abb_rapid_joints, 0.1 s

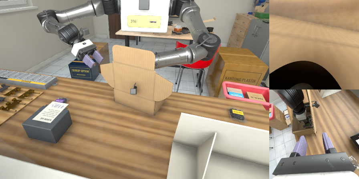R joints 66 60 -76 114 98 -39 -26, 509 -175 199, 28 74 -61, 93 -36 -1, 48. L joints 66 19 -88 87 68 -83 49, 516 35 29, 0 0 -100, -35 -94 0, 6. Torso joints 288. Base. Camera 1151 102 480, -83 -12 -54, -15 99 1
T_ROB_R: MoveAbsJ [66.3,59.9,-75.7,113.8,97.8,-39.3,-26.2], vmax, fine, tool0;
T_ROB_R: g_MoveTo 48.0;
T_ROB_L: MoveAbsJ [66.5,18.9,-88.1,87.1,68.1,-83.0,48.5], vmax, fine, tool0;
T_ROB_L: g_MoveTo 5.9;
Set_torso [288.3];
Set_base [0.0,0.0,0.0];

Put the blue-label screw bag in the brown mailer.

T_ROB_L: MoveAbsJ [66.6,18.7,-88.3,87.1,68.0,-83.4,48.8], vmax, fine, tool0;
T_ROB_L: g_MoveTo 39.9;
